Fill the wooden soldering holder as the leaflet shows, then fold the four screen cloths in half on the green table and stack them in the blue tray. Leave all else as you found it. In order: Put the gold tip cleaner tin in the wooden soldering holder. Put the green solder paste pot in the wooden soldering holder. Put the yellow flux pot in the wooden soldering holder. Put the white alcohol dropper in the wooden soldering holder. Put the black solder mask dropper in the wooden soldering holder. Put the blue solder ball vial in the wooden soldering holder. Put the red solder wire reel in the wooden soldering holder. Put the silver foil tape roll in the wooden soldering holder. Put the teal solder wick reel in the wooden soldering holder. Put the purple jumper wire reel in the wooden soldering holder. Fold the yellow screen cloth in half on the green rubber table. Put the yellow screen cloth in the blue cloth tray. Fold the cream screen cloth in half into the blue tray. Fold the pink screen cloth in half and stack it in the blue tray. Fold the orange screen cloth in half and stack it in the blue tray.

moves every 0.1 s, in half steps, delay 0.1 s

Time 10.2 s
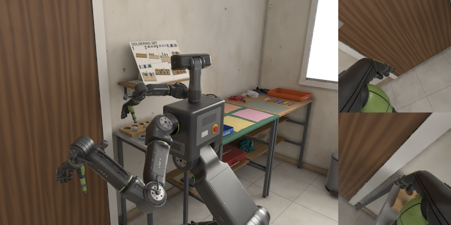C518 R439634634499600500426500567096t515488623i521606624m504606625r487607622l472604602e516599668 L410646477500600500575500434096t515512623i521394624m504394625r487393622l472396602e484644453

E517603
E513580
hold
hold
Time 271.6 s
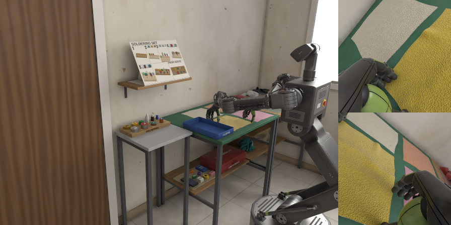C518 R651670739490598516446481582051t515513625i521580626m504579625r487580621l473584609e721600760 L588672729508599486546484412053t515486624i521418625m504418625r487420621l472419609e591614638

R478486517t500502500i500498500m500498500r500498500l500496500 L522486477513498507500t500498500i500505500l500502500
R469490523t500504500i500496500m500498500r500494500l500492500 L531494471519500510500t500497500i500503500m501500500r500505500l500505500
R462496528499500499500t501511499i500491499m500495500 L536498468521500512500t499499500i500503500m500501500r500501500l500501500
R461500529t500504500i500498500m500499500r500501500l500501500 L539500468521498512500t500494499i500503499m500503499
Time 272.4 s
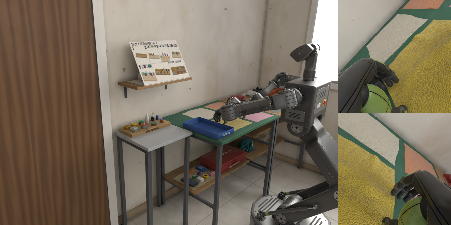C518 R637669750491598515445482582045t515517624i521577625m504577625r487578622l473580609e717598759 L600671719492599514548516414045t515483624i521423625m504423625r487423621l472420609e587620619

R496508504 L508510494503500503500
L503504500
hold
hold
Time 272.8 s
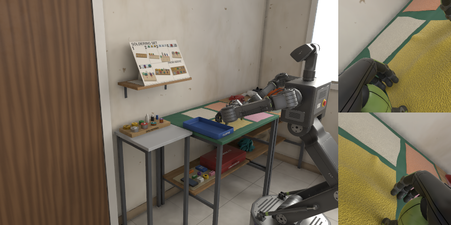C518 R636670751491598515445482582046t515516624i521577625m504577625r487578622l473580609e717599759 L601673718491598515548517414045t515483624i521423625m504423625r487423621l472420609e587621618

hold
R503500500 L501500499
hold
R501500499 L501502499
R500500500 L500502500
R496502504 L496502504
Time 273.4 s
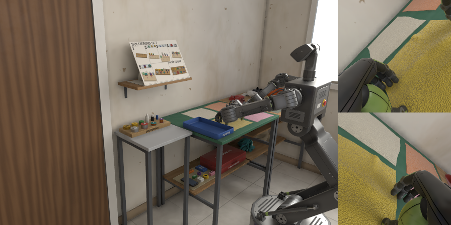C518 R636671751490598515445482582046t515516624i521577625m504577625r487578622l473580609e717599759 L601673718491598515548517414045t515483624i521423625m504423625r487423621l472420609e587621619

R492502509 L492502509
R486500514 L486500514
R483500520 L479500519500500500500
R481498520t501504500 L476500522t500496500
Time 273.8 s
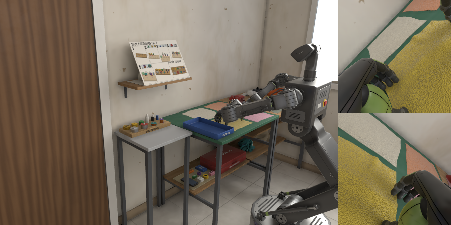C518 R634671753491598515445483582048t515514624i521577625m504577625r487578622l473580609e716599759 L599673720492599514548517414049t515487624i521423625m504423625r487423621l472420609e588621621

R483498520 L481498520t500495500
R486496514t501505500 L485496516
R492496509 L490496510t499496500
R496496504
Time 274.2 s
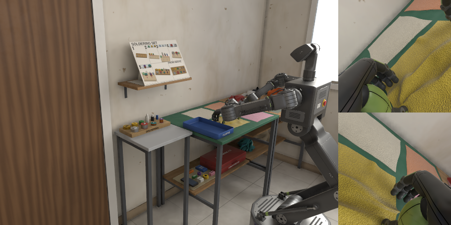C518 R630671757491598515445483582044t515518624i521577625m504577625r487578622l473580609e715599758 L595673725492599514548517414044t515482624i521423625m504423625r487423621l472420609e588621623

Rt500499500
L501498499t500501500
Lt500502500
Rt500499500
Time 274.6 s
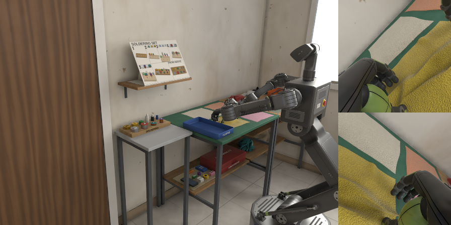C518 R630670757490598515445482582045t515517624i521577625m504577625r487578622l473580609e714599758 L594673725491599515547517414045t515483624i521423625m504423625r487423621l472420609e588621623

hold
L503498497
R503498500496500499500 L508498491
R500500500494500497500 L515498484
R500498500494500497500 L518498481
R501500499493500496500 L517498483
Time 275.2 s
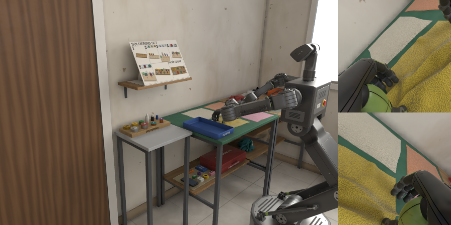C518 R630671757492599512445485582045t515517624i521577625m504577625r487578622l473580609e715599758 L596673722491599515547517414045t515483624i521423625m504423625r487423621l472420609e588621621

R501500501493500496500 L517498483
R501500501494500494500 L518498481
R500500500494500494500 L518498481
R500498500494500497500 L518498484
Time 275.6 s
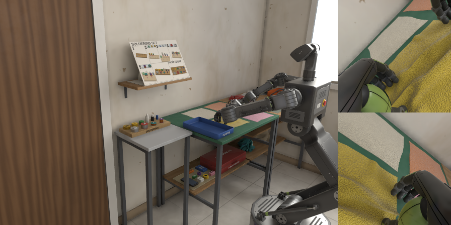C518 R630671757496600506444492583045t515517624i521577625m504577625r487578622l473580609e714598758 L600673718491599515547517414045t515483624i521423625m504423625r487423621l472420609e588622618

R501498499 L511498488
Lt500501500
hold
hold
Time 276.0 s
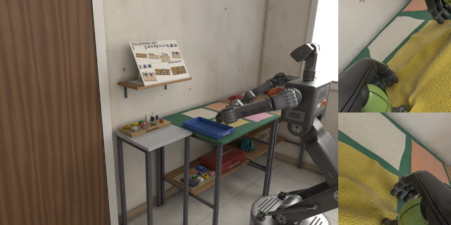C518 R630671757496600505444494583045t515517624i521577625m504577625r487577622l473579609e714598758 L601673717491599515548517414045t515483624i521423625m504423625r487423621l472420609e588622617

Rt500505500i500495500m500495500r500495500l500495500 L503496500t500495500i500505500m500505500r500505500l500506500
R503500497499500499500 L503492500
R504500496t500505500i500495500m500495500r500495500l500496500 L503490500i500505500m500505500r500505500l500506500
R504498496t500504500i500495500m500495500r500495500l500495500 L500490500t500499500i500501500m500501500r500506500l500506500
R504498496t500504500i500495500m500495500r500495500 L500492500499500499500t501495499i500503499m500502499r500506500l500505500
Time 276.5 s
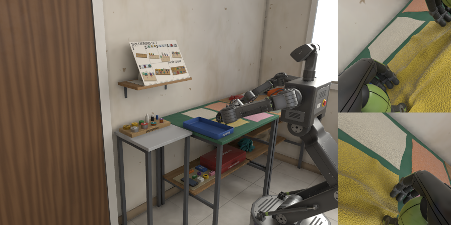C518 R630672757497600504444495583032t515523624i521569626m504570625r487570622l472572609e714598758 L601671717491599515547517414035t515478624i521429625m504428625r487431621l472429609e587622618

Rt500504500i500495500m500495500r500495500l500495500 L499494501t500498500i500502500m500502500r500501500l500499500
R504500498t500504500i500494500m500495500r500495500l500495500 L499496504494500500500t500495499i500503499r500498500l500498500
R506500497t500505500i500495500m500495500r500495500l500495500 L497498506491500497500t500501500i500499500m500499500
R504500496t500505500i500494500m500495500r500495500l500495500 L496500504490500496500i500499500m500501500
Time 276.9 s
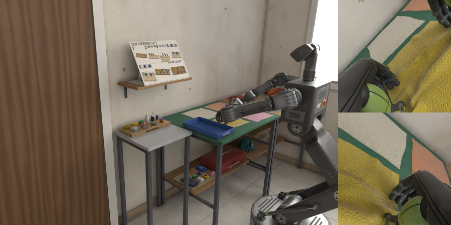C518 R631672756497600504444495583022t516527625i521563626m504564625r487564622l472567609e715598758 L601671718493599511548513413029t515474624i521431625m504430625r487430621l472428609e587621620

R504500496t499505500i500494500m500495500r500495500l500495500 L496500504491500497500t500502501m500501500e499484518
R504500496499500499500t499505500i500494500m500495500r500495500l500495500 L496500504491500497500m500501500
Rt500506500i500494500m500495500r500495500l500494500 L497500506491500497500
R504500498t500506500i500494500m500495500r500495500l500494500 L496502507490500499500
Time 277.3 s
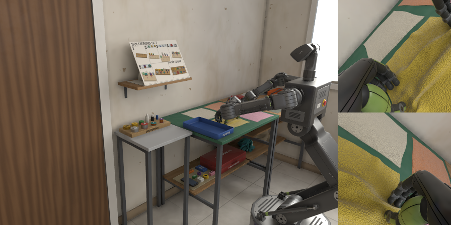C518 R631672755498600504444496583010t516532625i521556626m504558625r487558622l472560609e715598758 L600672719495600504548506412031t515477625i521430625m504430625r487430621l472428609e587618623

Rt499507499i500494499m500495500r500495500l500494500 L496500507490500499500
R504502498t499508499i500493499m500495500r500495500l501494500 L494500506490500496500
R503502497t499508499i500494499m500495500r500495500l501494500 L496500504491498497500
Rt500502500m500494500r500494500l500495500
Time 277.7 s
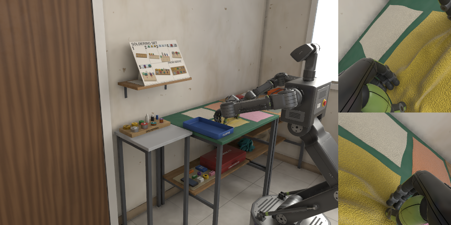C518 R631672755497600504445495583001t515536625i522551626m504553626r487552622l472552610e715598759 L599672720497600497548499412031t515476625i521430625m504430625r487430621l472428609e588617627

Rt500505499i499497499m500498499
R504502496t500513497i499494498m500496498 L501498499500500500500
Rt501520494i499490496m501495497
Rt502523492i498488495m501493497
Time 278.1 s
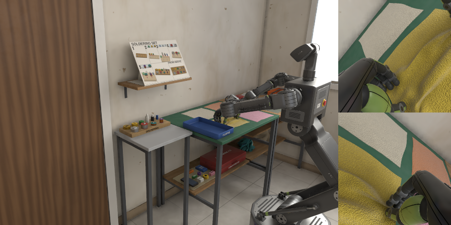C518 R631672755497600504445495583000t515538625i522551626m504552626r487547622l472549610e715598759 L599672720497600496548498413031t515476625i521430625m504430625r487430621l472428609e588617627

Ri498487495
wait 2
Rt502521492
Rm500492496
L500500500
L499504501
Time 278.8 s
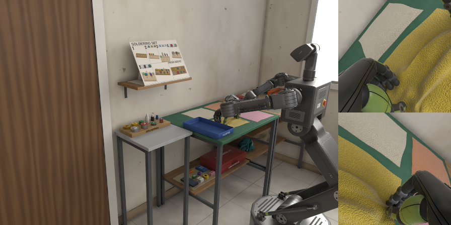C518 R632672755497600504445495583000t515538625i522550626m503552626r487547622l472549610e715598759 L599672720497600496548498413031t515476625i521430625m504430625r487430621l472428609e588617627

L497508500499502499500
L497510500
L497508500
L500504500
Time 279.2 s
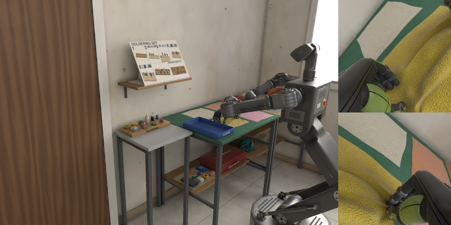C518 R632672755497600504445495583000t516539625i522551626m503551626r487547622l472549610e715598759 L598674721498600496548497412031t515476625i521431625m504431625r487430621l472428609e588617628

L500504497
Li500499501
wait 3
Li500498501
hold
L501504496i500497501
hold
Li501497500
hold
Lt500494500i500505500m500505500r500505500l500505500
L501502499i500504500
